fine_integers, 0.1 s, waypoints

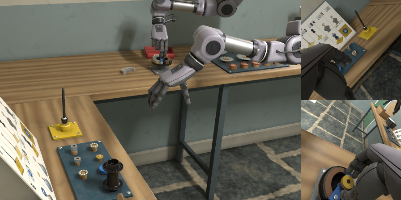R 497 -299 867, 0 -1 -100, 1 100 -1, 34, tips 15 23 124, 23 72 125, 5 71 126, -11 40 62, -27 38 56. L 592 424 960, 0 0 -100, -100 0 0, 96, tips 15 12 123, 26 -105 124, 5 -106 125, -16 -106 122, -40 -102 103. Base. Camera 836 1590 1524, -14 -89 -43, -99 13 5
49722,-29919,86714,-200,-31386,155,3393,1537,2255,12398,2271,7168,12499,500,7128,12551,-1136,3983,6235,-2713,3767,5560,59249,42433,95965,22207,-22207,22,9600,1501,1199,12308,2592,-10543,12443,500,-10620,12530,-1612,-10633,12168,-3972,-10203,10318,0,0,0

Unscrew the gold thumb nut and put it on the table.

49668,-29818,86652,-10712,-29495,18,3466,1614,2306,12400,2282,7187,12588,500,7146,12548,-1164,3981,6410,-2738,3721,5842,59256,42465,95972,22218,-22214,9,9600,1501,1198,12309,2592,-10543,12444,500,-10620,12530,-1611,-10633,12168,-3972,-10203,10318,30,12,-3
